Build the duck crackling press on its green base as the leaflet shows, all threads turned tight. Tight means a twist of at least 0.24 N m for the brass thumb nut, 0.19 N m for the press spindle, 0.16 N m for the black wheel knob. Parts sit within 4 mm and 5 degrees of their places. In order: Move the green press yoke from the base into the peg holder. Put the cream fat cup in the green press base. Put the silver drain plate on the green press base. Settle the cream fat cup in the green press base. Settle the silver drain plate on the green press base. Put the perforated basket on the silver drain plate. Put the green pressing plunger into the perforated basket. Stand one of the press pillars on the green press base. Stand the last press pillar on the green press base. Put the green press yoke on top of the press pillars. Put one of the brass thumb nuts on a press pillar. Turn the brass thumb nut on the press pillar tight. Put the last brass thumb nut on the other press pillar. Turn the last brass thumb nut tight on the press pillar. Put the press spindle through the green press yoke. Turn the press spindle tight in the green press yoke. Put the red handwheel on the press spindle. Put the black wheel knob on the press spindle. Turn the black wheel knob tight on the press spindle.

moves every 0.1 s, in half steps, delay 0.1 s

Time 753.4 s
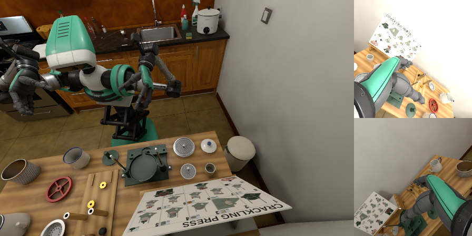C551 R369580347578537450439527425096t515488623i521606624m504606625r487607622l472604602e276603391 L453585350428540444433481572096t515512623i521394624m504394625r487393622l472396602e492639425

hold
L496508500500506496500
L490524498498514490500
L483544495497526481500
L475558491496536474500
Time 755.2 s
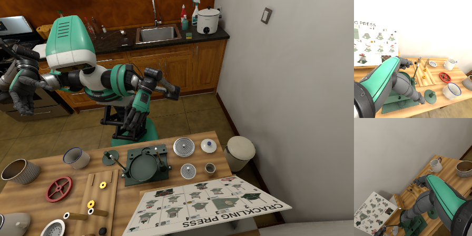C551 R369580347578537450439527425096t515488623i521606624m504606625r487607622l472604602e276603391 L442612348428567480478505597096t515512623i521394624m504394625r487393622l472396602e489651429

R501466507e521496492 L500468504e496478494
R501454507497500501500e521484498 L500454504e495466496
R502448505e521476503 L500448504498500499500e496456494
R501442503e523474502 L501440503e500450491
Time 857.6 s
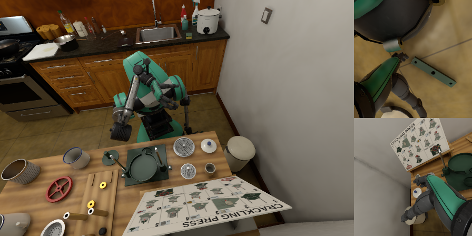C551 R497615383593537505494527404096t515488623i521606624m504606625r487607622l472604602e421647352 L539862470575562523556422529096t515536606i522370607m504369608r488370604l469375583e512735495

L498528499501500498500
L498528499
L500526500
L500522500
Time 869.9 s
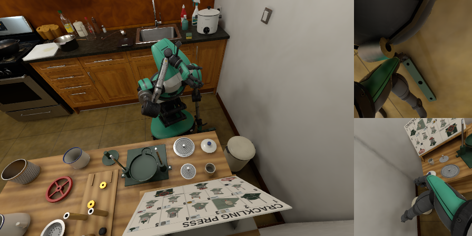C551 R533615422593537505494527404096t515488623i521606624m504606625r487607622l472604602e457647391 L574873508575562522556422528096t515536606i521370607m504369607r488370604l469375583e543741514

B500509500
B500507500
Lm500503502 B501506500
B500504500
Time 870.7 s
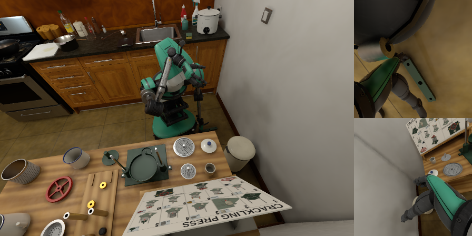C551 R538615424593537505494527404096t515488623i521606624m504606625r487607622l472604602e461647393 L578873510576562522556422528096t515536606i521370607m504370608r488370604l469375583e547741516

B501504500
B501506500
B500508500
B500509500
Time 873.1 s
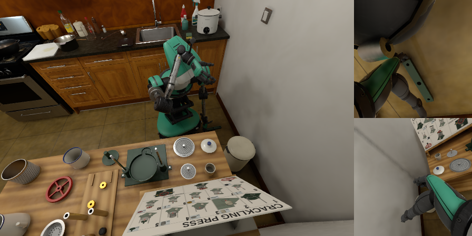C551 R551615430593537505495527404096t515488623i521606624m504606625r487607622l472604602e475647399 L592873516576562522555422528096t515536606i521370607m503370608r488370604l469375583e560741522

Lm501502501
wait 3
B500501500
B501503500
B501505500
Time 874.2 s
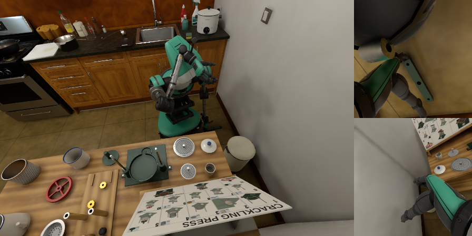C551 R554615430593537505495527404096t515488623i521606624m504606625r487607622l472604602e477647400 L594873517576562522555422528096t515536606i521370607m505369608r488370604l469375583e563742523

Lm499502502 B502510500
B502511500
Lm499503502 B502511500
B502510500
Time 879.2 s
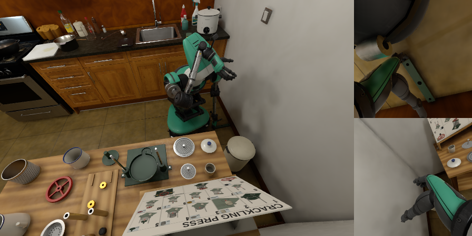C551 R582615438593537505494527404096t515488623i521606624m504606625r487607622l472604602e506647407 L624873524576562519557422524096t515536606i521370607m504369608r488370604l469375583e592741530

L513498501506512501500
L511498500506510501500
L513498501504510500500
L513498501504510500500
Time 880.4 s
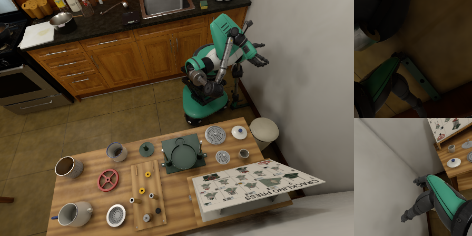C560 R616667447592537510500527404096t515488623i521606624m504606625r487607622l472604602e542699412 L657925534575564514563423513096t515536606i521367604m504366605r488369604l469375583e624793536

L515494506i499507505m500510506
Li499508506m500511507
Li500509506
Li500509506m500512507
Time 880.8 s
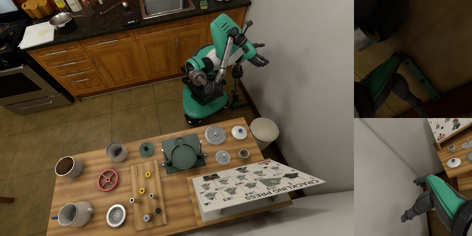C560 R616667447592537510500527404096t515488623i521606624m504606625r487607622l472604602e542699412 L657925534575564514563423513096t515536606i521368605m504367606r487369605l469375583e624793536

Li500509506
Li500509506m501512507
Li499509507m501512507
Lm501513507
L520488506i499509507
L520482506i500510506
L520476506m500513507
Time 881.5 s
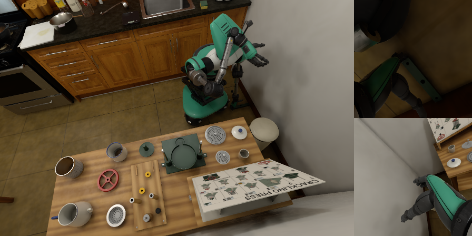C560 R616667447592537510500527404096t515488623i521606624m504606625r487607622l472604602e542699412 L657925534575565514563424513096t515536606i521369606m504368607r487369605l469375583e625793537

L520472506
L520470506i499510506
L522472505m500514506
L522474505i499510506
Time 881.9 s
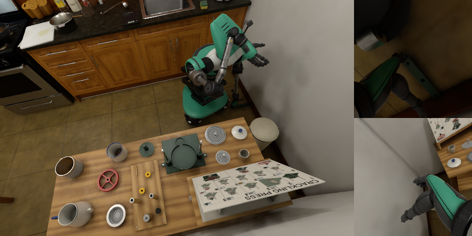C560 R617667447592537510500527404096t515488623i521606624m504606625r487607622l472604602e542699412 L656921534575564514563423512096t515536606i522370607m504368608r488369605l469375583e627790548

L522474505m500514506
L524474506
L524476506
L524478506
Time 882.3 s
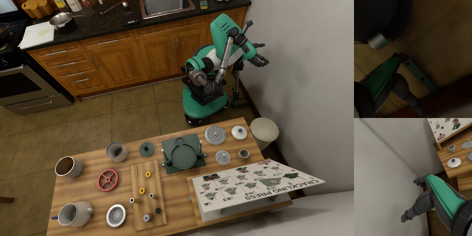C560 R617667447592537510500527404096t515488623i521606624m504606625r487607622l472604602e542699412 L657916534575564514563424512096t515536606i521370607m504370608r488369605l469375583e629788555

L522482505
L522486505
L522490505i499509505
hold
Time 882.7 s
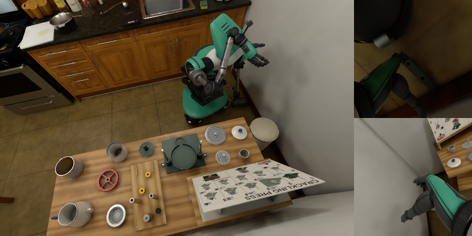C560 R616667447592537510500527404096t515488623i521606624m504606625r487607622l472604602e542699412 L657913534575564514563424513096t515536606i521371607m504370608r488369605l469375583e631785559

Li499508505
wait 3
L521492504
L522486505i499507505m500512505
L522480505504498488500
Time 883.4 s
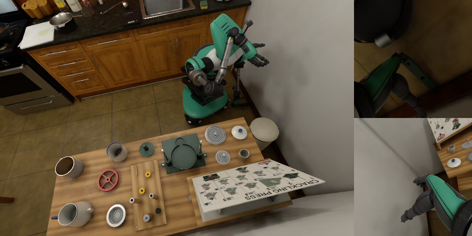C560 R617667447592537510500527404096t515488623i521606624m504606625r487607622l472604602e542699412 L657912534575564514563424512096t515536606i521371607m504370608r488369605l469375583e631785560

L521476504
L521474502503500486500
L522474505503500486500i500507504
L522474505i500506503m501511505
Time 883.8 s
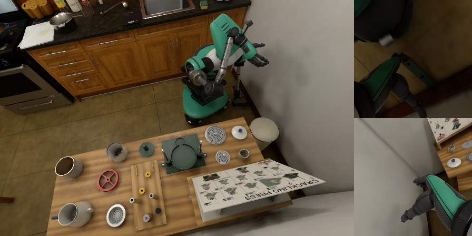C560 R616667447592537510500527404096t515488623i521606624m504606625r487607622l472604602e542699412 L658907535577563515561422512096t515536606i521371608m504370608r488369605l469375583e632783564

L522474505503498486500
L522476505503498486500
L522476505503500486500i500504502
L523476503503500486500m501510505
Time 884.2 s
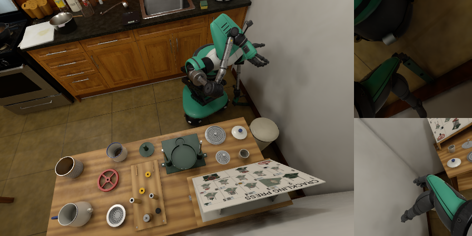C560 R616667447592537510500527404096t515488623i521606624m504606625r487607622l472604602e542699412 L659902535579560515559420512096t515536606i521373608m504370608r488369605l469375583e633780568

L522476505504500484500i500503502
L521478504i500502502
L521482504505500487500
L518488505i500501501
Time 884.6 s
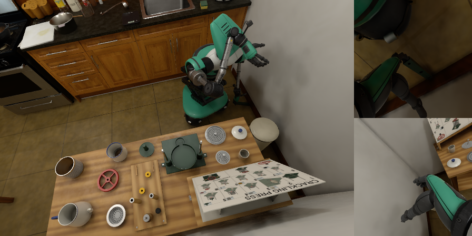C560 R616667447592537510500527404096t515488623i521606624m504606625r487607622l472604602e542699412 L660897535581557515556418511096t515536606i521373609m504370608r488369605l469375583e634778571

L518492505504498488500m500510506
hold
L516498504i499500500
Li500500499
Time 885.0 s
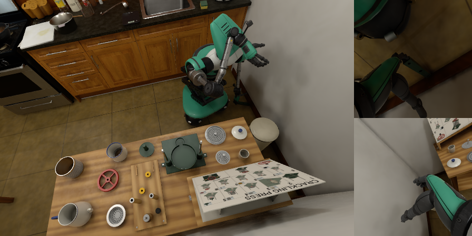C560 R616667447592537510500527404096t515488623i521606624m504606625r487607622l472604602e542699412 L661895535582555516554416510096t515536606i521372608m504369608r488369605l469375583e634778571

hold
Lm501512506
Li500499500
Lm501513506
Li500499500
hold
L521498504502500492500m501513506
L527494505501500494500
L532490507500500496500
L535486507502498496500m501515507
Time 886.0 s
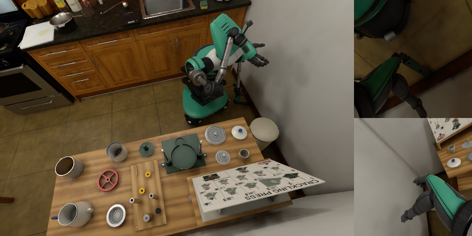C560 R616667447592537510500527404096t515488623i521606624m504606625r487607622l472604602e542699412 L662895535582556516555417511096t515536606i521370607m504368607r488369605l469375583e635777572

L537482508502498496500
L537482508m500516508
L536482509503500495500e505490507
L537484508m500516508e506492505
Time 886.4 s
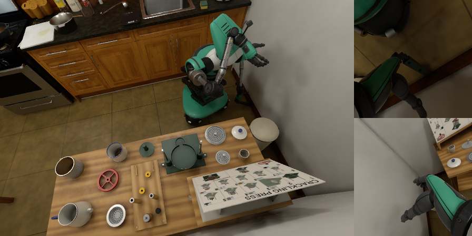C560 R616667447592537510500527404096t515488623i521606624m504606625r487607622l472604602e542699412 L665891536579559515558419512096t515536606i521370607m505368607r488369605l469375583e639773574

L535484507502500492500m500516508
L535484507
L532486507503498490500m500516508
L530488507
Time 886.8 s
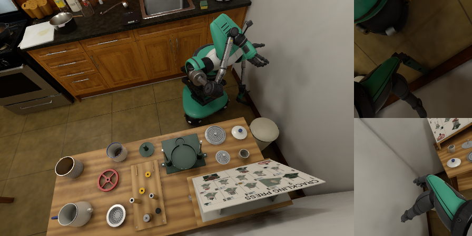C560 R616667447592537510500527404096t515488623i521606624m504606625r487607622l472604602e542699412 L668887536578561514560421512096t515536606i521370607m504369607r488369605l469375583e643769576

L528492507m500515508
L524496506
Lm500514508
L521502504m500513508
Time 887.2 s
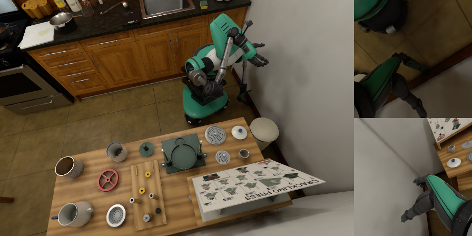C560 R616667447592537510500527404096t515488623i521606624m504606625r487607622l472604602e542699412 L670885537577562515560421512096t515536606i521370607m504372608r488369605l469375583e645767577

Lm499512507
Lm499511507
hold
hold
L522500505m500511507
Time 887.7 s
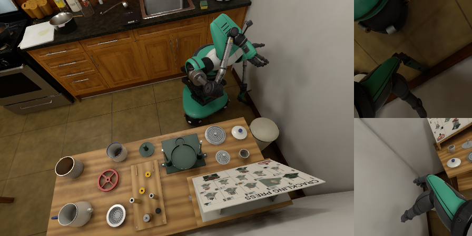C560 R616667447592537510500527404096t515488623i521606624m504606625r487607622l472604602e542699412 L670885537577562515561421512096t515536606i521370607m504371609r488369605l469375583e645767577

L527494505504500484500
L530488507
L535486507505498482500m499512507
L535484507506498480500
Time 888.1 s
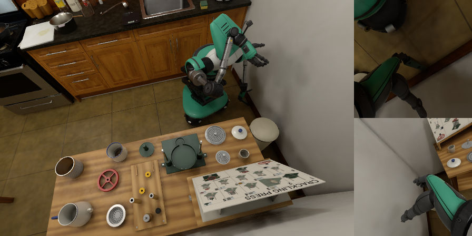C560 R616667447593537510500527404096t515488623i521606624m504606625r487607622l472604602e542699412 L672882537579560515559420512096t515536606i521370607m504370609r488369605l469375583e646766577

L535484507505498478500m499511506
L535482507506500476500
L534484508506500476500
L532484507507498474500m499504504
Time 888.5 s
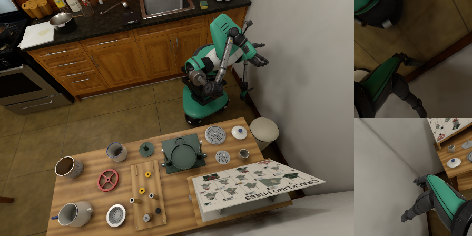C560 R616667447593537510500527404096t515488623i521606624m504606625r487607622l472604602e542699412 L676878538583554515553416510096t515536606i521370607m504378611r488369605l469375583e646764579

L529486506505498473500m499498502
L524486506505498473500m499492500
L524486506506500476500m499488498
L521488504504500479500m499485496
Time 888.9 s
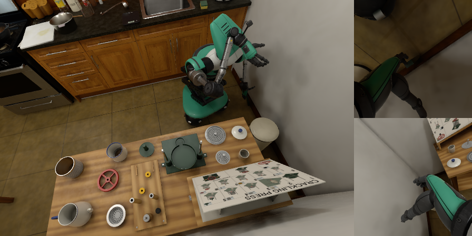C560 R616667447592537510500527404096t515488623i521606624m504606625r487607622l472604602e542699412 L680873539589542517541409508096t515536606i521370607m504384614r488369605l469375583e645764580

L516490504505498482500m499483494
L512494504504498484500m499482493
L510498503502500487500m499482492
Lm499482492
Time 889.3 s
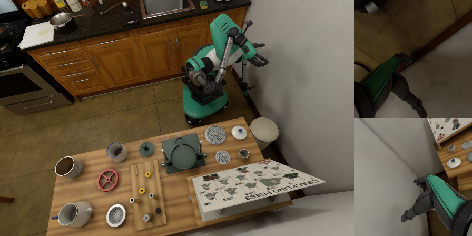C560 R616667447593537510500527404096t515488623i521606624m504606625r487607622l472604602e542699412 L683870539592534518533406506096t515536606i521370607m504377612r488369605l469375583e643765580

Lm499482492
L508506502m499482492
Lm498482491
Lm498482491
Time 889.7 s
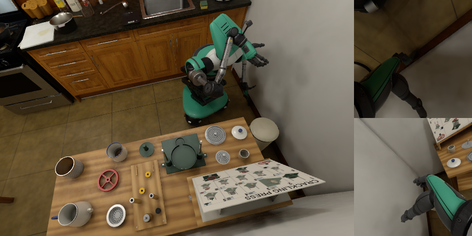C560 R616667447593537510500527404096t515488623i521606624m504606625r487607622l472604602e542699412 L683870539593534517533406507096t515536606i521370607m505374609r488369605l469375583e643764580

Lm498481491
Lm498482491
hold
Lm497483492
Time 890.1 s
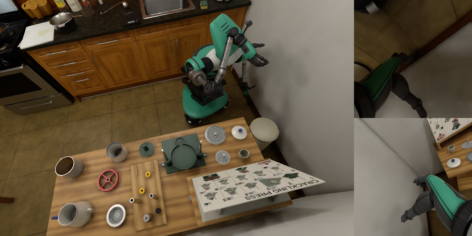C560 R616667447593536510500527404096t515488623i521606624m504606625r487607622l472604602e542699412 L683870539592535517534406507096t515536606i521370607m505370607r488369605l469375583e644764580

L510508503503498490500
Lm497484493
L513506505504498488500
L518504505503500486500m497485494
L521502506505500482500
L526500507505498478500i501502501
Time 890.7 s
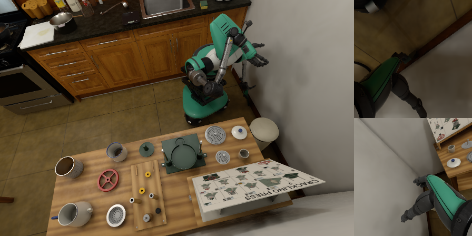C560 R616667447593536510500527404096t515488623i521606624m504606625r487607622l472604602e542699412 L683869539593534517533406507096t515536606i521369606m504369607r488369605l469375583e644764580

L528498507505498478500m497485493
L528500507505498478500i501500500
L526500507505498478500i500499500
L524502506504498479500
